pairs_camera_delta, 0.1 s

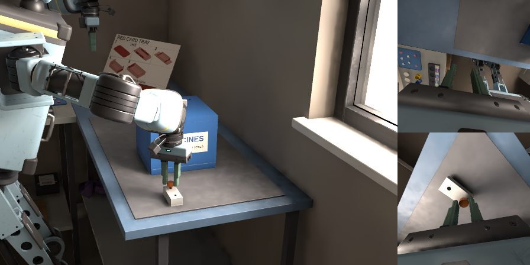R -82 142 1452, -3 93 36, -95 -13 27, 24. L -417 -335 1935, -3 93 37, 32 36 -88, 34. Base. Camera 715, 3 -93 -36

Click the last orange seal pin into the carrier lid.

R: position x=+0 y=+0 z=+0 grip=-17 | base forward=+0 left=+0 turn_left=+0.0
